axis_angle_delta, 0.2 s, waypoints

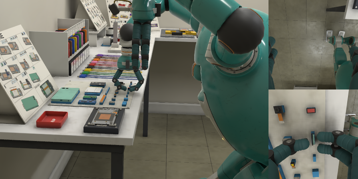R 415 -250 776, 0 0 -100, -100 0 0, 12, tips 0 -15 130, 12 14 130, -12 14 131. L 321 382 1038, 0 0 -100, 0 -100 0, 126, tips 0 75 145, 12 -74 147, -12 -74 147. Base. Camera 249 1468 1251, 8 -96 -26, -100 -9 2

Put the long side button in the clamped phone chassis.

right position: 0.0 0.0 -0.4; rotation: -0.23 0.30 0.93 0.5; gripper: 1.1; thumb: 0.0 0.0 0.0; index: 0.0 0.0 0.0; middle: 0.0 0.0 0.0
left position: 0.0 -0.1 0.0
base: -0.1 0.0 0.0
